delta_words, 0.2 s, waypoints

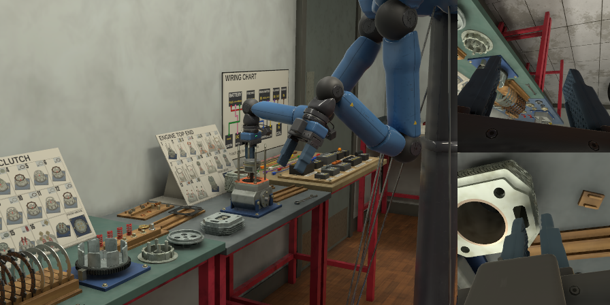R 92 435 2379, 0 100 0, 53 0 85, 18. L 165 284 1511, -47 86 -22, 49 5 -87, 68. Base. Camera 1349, 0 17 99, 100 0 0

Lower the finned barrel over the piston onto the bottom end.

R left 1 down 13 tipaway 0 L right 0 B500500500
